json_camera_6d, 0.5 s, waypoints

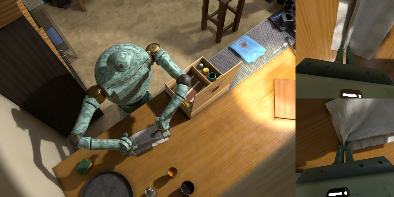R -100 361 1674, 20 40 90, 89 -46 0, 6. L 112 248 1695, 11 47 88, -41 -78 47, 9. Base. Camera 1650, -15 -43 -89
{"right": {"position": [-0.100, 0.361, 1.674], "rotation": [-0.412, -0.795, 0.445, 0.888, -0.459, 0.003], "gripper": 0.006}, "left": {"position": [0.112, 0.248, 1.695], "rotation": [-0.906, 0.410, -0.101, -0.407, -0.784, 0.469], "gripper": 0.009}, "base": [0.000, 0.000, 0.000]}

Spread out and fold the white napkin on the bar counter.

{"right": {"position": [-0.121, 0.355, 1.646], "rotation": [-0.412, -0.795, 0.446, 0.888, -0.459, 0.002], "gripper": 0.028}, "left": {"position": [0.112, 0.246, 1.660], "rotation": [-0.907, 0.409, -0.100, -0.406, -0.784, 0.469], "gripper": 0.028}, "base": [0.000, 0.000, 0.000]}
